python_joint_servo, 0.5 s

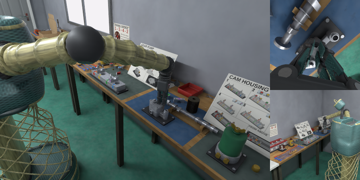R joints 121 52 39 87 -69 -67 -106, 803 -483 93, 1 0 -100, -78 -62 -1, 14. Torso joints 654. Base. Camera 276 -1153 641, 40 77 -49, 90 -45 2
arm.servo_j([2.111, 0.911, 0.684, 1.517, -1.200, -1.162, -1.854])
arm.gripper.move(0.014)
torso.move(0.654)
base.move(0.000, 0.000, 0.000)

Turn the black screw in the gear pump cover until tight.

arm.servo_j([2.147, 0.852, 0.593, 1.495, -1.124, -1.110, -1.003])
arm.gripper.move(0.001)
